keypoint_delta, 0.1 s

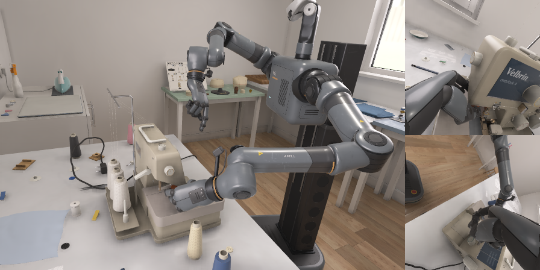R -25 312 910, -42 91 6, 53 30 -80, 0, tips 35 77 95, 30 110 121, 6 40 65, -13 38 60. L -53 449 644, -39 50 77, 82 -19 54, 9, tips 17 -28 123, 25 -61 125, 6 -44 64, -13 -42 57. Base. Camera 1312, 2 38 92, 100 -6 0

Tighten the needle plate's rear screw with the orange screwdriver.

R500500500t500500500i500499500m500500500r500500500 L500500500503500503496502498t499501500i500499500m500500500r500501500 B500500500
